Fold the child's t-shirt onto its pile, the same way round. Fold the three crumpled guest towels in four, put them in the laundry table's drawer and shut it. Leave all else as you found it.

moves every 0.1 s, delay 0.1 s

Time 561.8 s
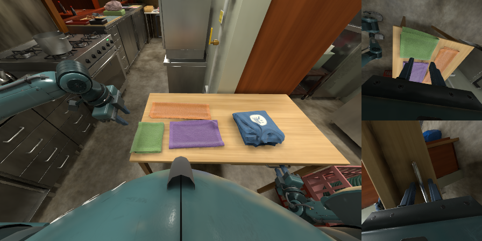C549 R633664309529534589489594467032e629572252 L448594329517595526495474596040e378550271 E500549

R501502505
R501501503
hold
hold
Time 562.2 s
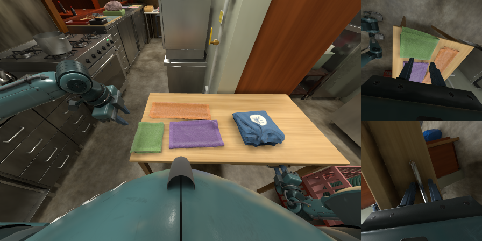C549 R633665310529534589489594467032e629573252 L448594329517595526495474596040e378550271 E500549

hold
R500500500500500500468
hold
hold
hold
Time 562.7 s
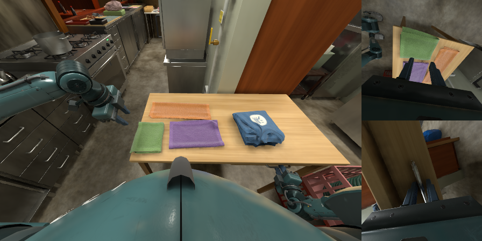C549 R633665310529534589489594467014e629573252 L448594329517595526495474596040e378550271 E500549

hold
hold
hold
hold
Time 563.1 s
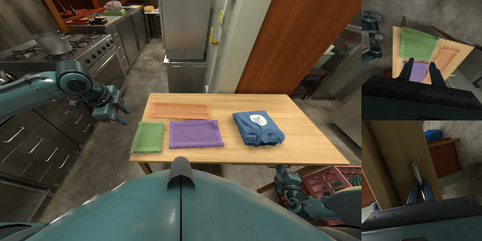C549 R633665310529534589491594467011e629573252 L448594329517595526495474596040e378550271 E500549

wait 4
R500501498
R500501495
R500501490
R500501485
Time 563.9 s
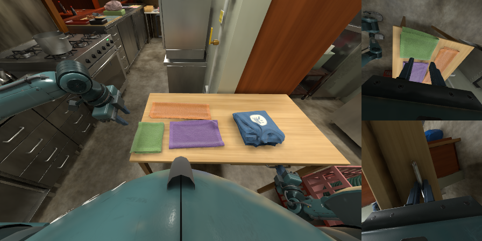C549 R633665310529533590492594468011e629573252 L448594329517595526495474597040e378550270 E500549

R499501480
R499501478
R500501477
R500501476
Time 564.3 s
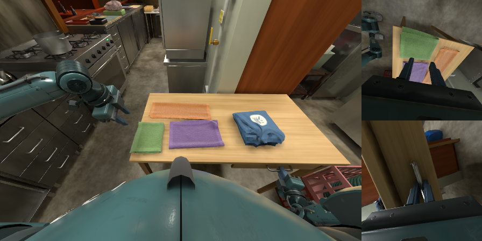C549 R633665304529533590492594468011e629573250 L448594329517595526495474597040e378550270 E500549

R500501474
R500500473
R500500473
R500500473
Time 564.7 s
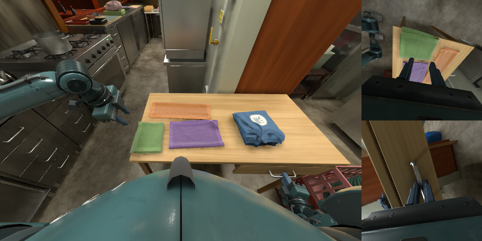C549 R633665296529533590492594468011e630573247 L448594329517595526495474597040e378550270 E500549

R500500473
R500500473
R500500472
R500500471
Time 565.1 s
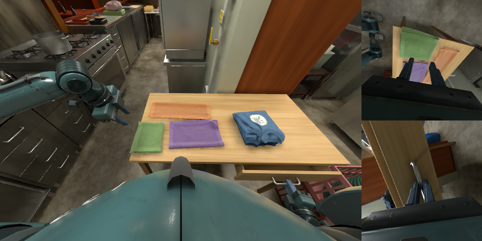C549 R633665287529533590492594468011e630573245 L448594329517595526495474597040e378550270 E500549

R500500471
R500500472
R500500473
R500500473
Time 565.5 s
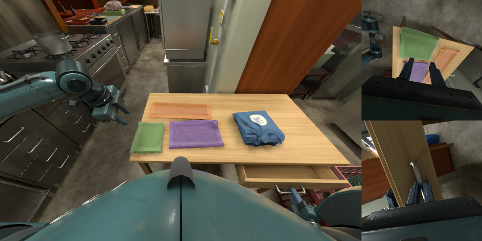C549 R633665279529533590492594468011e630574242 L448594329517595526495474597040e378550270 E500549

R500499473
R500499474
R500499475
R500499476
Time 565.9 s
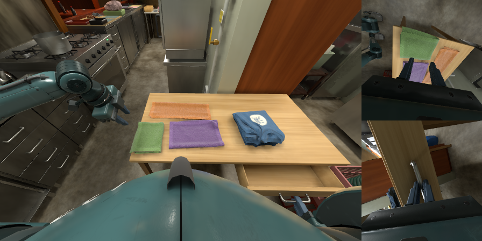C549 R633665270529533590492594468011e630576240 L448594329517595526495474597040e378550270 E500549

R500499478
R500499479
R500499480
R500499481
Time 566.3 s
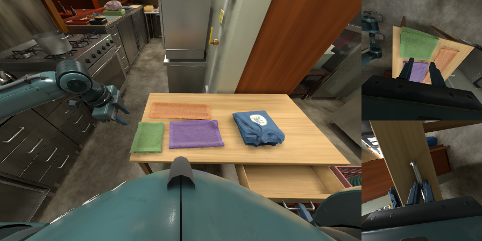C549 R633665264529533590492594468011e629577238 L448594329517595526495474597040e378550270 E500549

R500499483
hold
hold
hold
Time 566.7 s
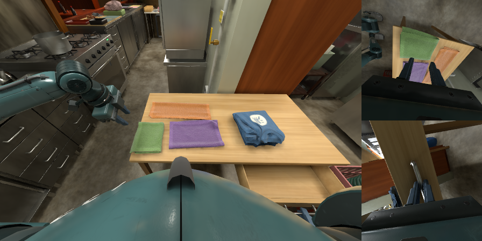C549 R633665262529533590492594468011e629577238 L448594329517595526495474597040e378550270 E500549

R500499492
R500499490
R500499488
R500499487499501502500
R500498487499501501500
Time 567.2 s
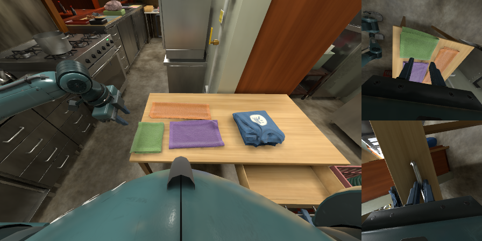C549 R633665260529533590492594468011e629578237 L448594329517595526495474597040e378550270 E500549

R500498487499501501500
R500498487500501501500
R500498487500500501500
R500498487500500501500
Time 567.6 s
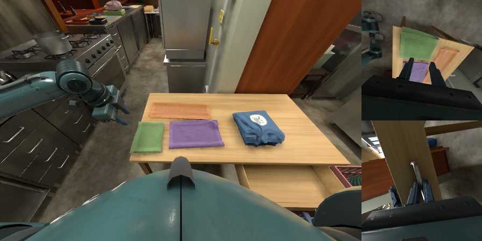C549 R632665257529532590495594468011e628579236 L448594329517595526495474597040e378550270 E500549

R500498487
R500498488499501501500
R500498488
R500498487500500501500
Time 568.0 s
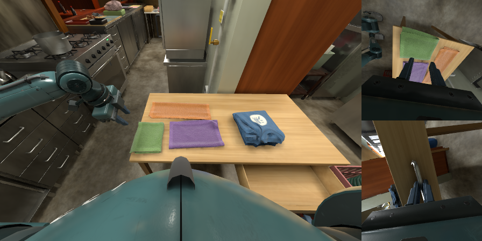C549 R632665255529532590497594467010e628580235 L448594329517595526495474597040e378550270 E500549

R500498487500500501500
R500498487499501501500
R500498487499501501500
R500498487500500501500
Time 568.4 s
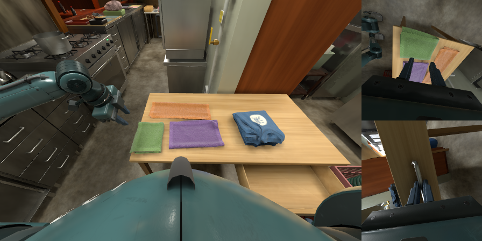C549 R632665252529532590499594467010e627581234 L448594329517595526495474597040e378550270 E500549

R500498487500500501500
R500498487
R500498488499500501500
R500497488499500500500
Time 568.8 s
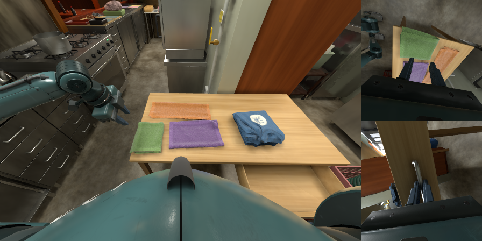C549 R632665250528531591500595467010e627582233 L448594329517595526495474597040e378550270 E500549

R500497487
R500497487
R500497487500500500500
R500497487
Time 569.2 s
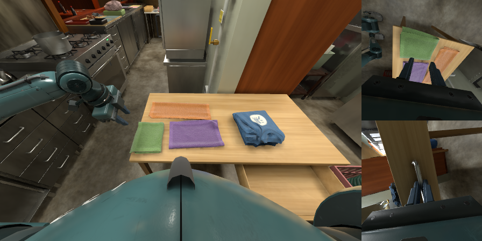C549 R632665247528531591500594467010e626582232 L448594329517595526495474597040e378550270 E500549

R500497488
R500497488
R500497487
R500497487
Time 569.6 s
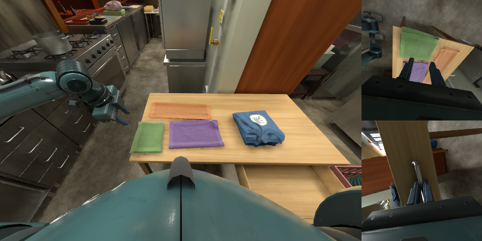C549 R632665245528531591500595467010e626583231 L448594329517595526495474597040e378550270 E500549

R500497488
R500497488
R499497487
R499497485
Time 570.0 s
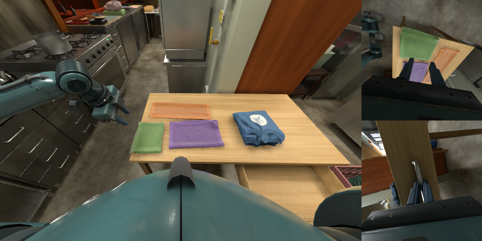C549 R632665243528531591500595468010e625584230 L448594328517595526495474597040e378550270 E500549

R500500499500500500500
hold
R500500499
hold
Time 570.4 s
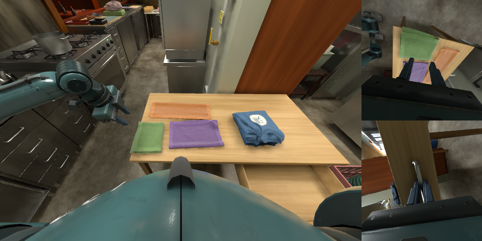C549 R632665244528530591501595468010e626584231 L448594329517595526495474596040e378550271 E500549

hold
R500500498500500500524
hold
hold
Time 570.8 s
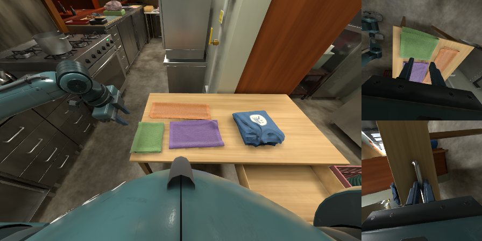C549 R632665244528530591501595468022e626584231 L448594329517595526495474597040e378550271 E500549

R500499501
hold
hold
hold
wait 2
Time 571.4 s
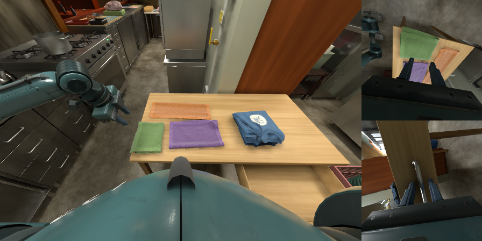C549 R632665244528530591501595468034e626584231 L448594329517595526495474596040e378550271 E500549

hold
R497499491
R495497483e499500488
R494495481e500498485
R495493483e501496487
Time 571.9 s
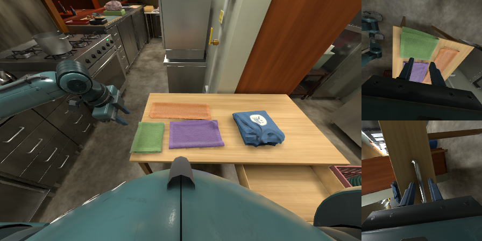C549 R631664238528530591501595468034e625584227 L448594329517595526495474596040e378550271 E500549

R497491489e503493492
R499488495e505491496
R500484499e508486498
R501478500e511480500
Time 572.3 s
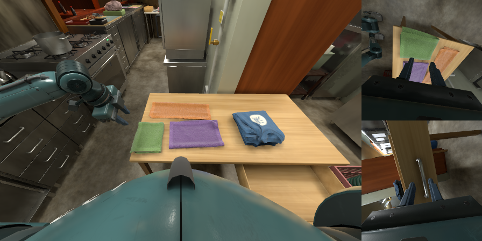C549 R630659235528530591501595468034e628579224 L448594329517595526495474596040e378550271 E500549

R502472501
R502469501500500500500
R502468501
R502468501
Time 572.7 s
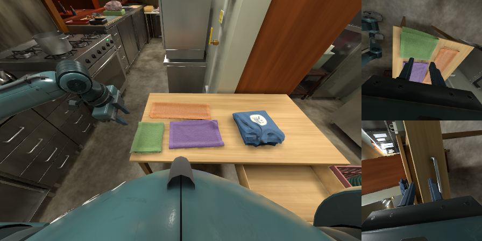C549 R630645235529531591500595468034e633568226 L448594329517595526495474596040e378550271 E500549

R502472501500500500500
R502478501500500500503
R500484505498501502500
R499489510496501504506
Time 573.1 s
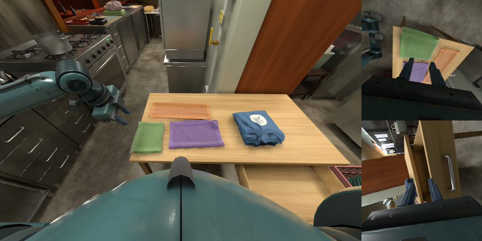C549 R631635236529533590499594466037e636558228 L448594329517595526495474596040e378550271 E500549

R499492517495501504500
R498493524495501504500
R497493530495502504500
R497494535495502505505
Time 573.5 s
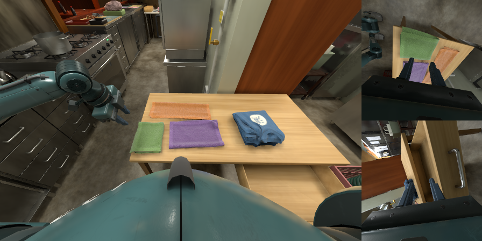C549 R630632246529541586492591459040e638545231 L448594329517595526495474596040e378550271 E500549

R496495539495501505500
R496495542495501505503
R495494544495501505500
R495494543494501504500
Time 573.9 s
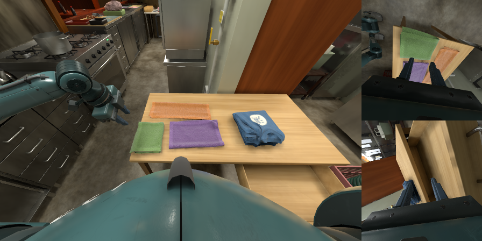C549 R628629265527550582485586452048e637531233 L448594329517595526495474596040e378550271 E500549

R495493541494502504500
R495491539494502505500
R494489536493501505500
R494487534491501505503
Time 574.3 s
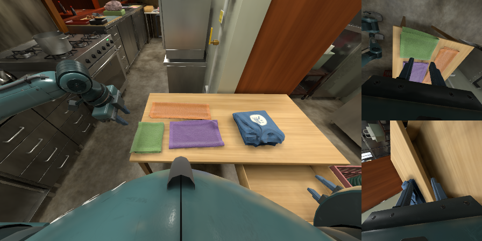C549 R626625282525560576478580444048e635521232 L448594329517595526495474596040e378550271 E500549

R493485533490502505500
R492483533490502506500
R491483531491502506500
R489483529492503507500
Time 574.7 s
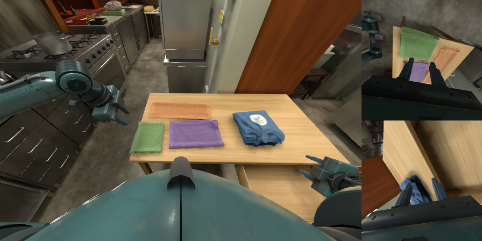C549 R622618297522572565470569434051e631511233 L448594329517595526495474596040e378550271 E500549

R486481528493504509500
R485481525494505509500
R490488515496503506500
R496496506
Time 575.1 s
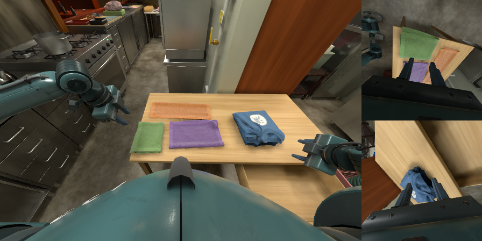C549 R616610307516580557459558430051e627503241 L448594329517595526495474597040e378550271 E500549

R500500501
hold
hold
Re504506492
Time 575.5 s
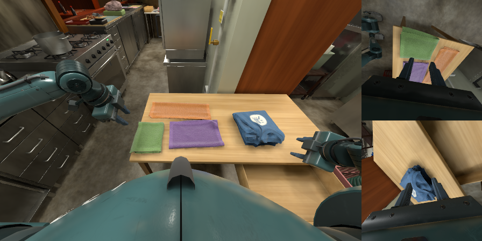C549 R616610307516580557459558430051e626503241 L448594329517595526495474596040e378550271 E500549

Re508511486
Re508512485
Re507513485
Re506513485
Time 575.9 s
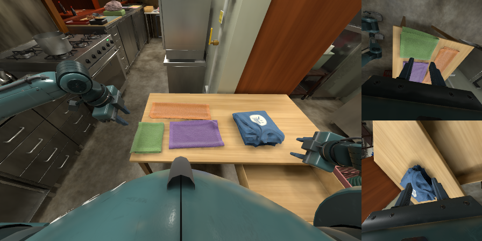C549 R616611307516580557459558430051e630508234 L448594329517595526495474597040e378550271 E500549

Re506513486
Re506514486
Re505514487
Re504514487
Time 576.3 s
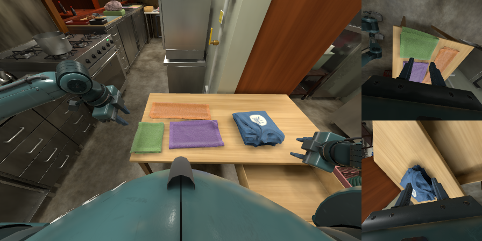C549 R616611307516580557458558430051e632514228 L448594329517595526495474597040e378550271 E500549

Re503514489
Re503514489
R499500500e503514489
Re503513489
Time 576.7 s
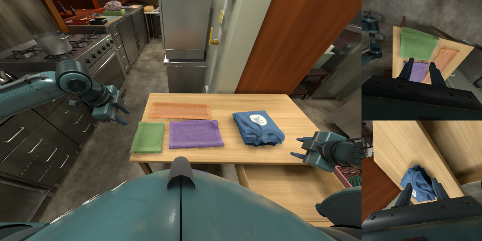C549 R616610307516580558459558430051e634520223 L448594329517595526495474596040e378550271 E500549

Re502514490
Re502514490
Re502512490
Re501513492
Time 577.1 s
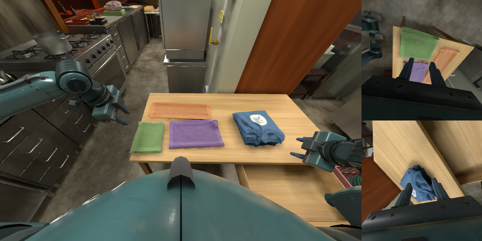C549 R616610307516580558458558430051e635526219 L448594329517595526495474596040e378550271 E500549

R495495506499502502500
R485486516496504507500e504513510
R477481523494505510500
R474480524494505510500
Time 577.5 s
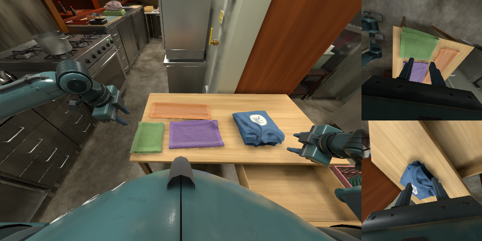C549 R611605313512584553450551430051e636532222 L448594329517595526495474596040e378550271 E500549

R473483523494506510500
R472486522494506511500
R471491521494506510500
R472496520494508507500
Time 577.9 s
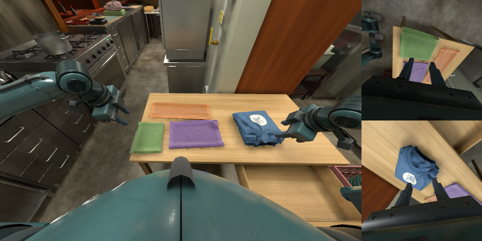C549 R598599323502590544437535431051e638542236 L448594329517595526495474596040e378550271 E500549

R472500520494510505500
R470502520494511504500
R469503519494511504500
R468503519494511504500
